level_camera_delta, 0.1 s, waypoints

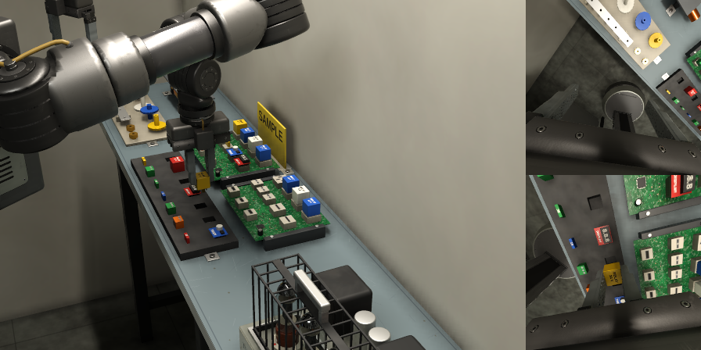R -132 688 1266, 0 100 0, 93 0 36, 25. L -431 534 1611, 0 100 0, 79 0 -61, 110. Base. Camera 1619, -1 48 88, 100 2 0

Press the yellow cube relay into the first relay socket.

R559476525500499500475 L499500500 B500500500
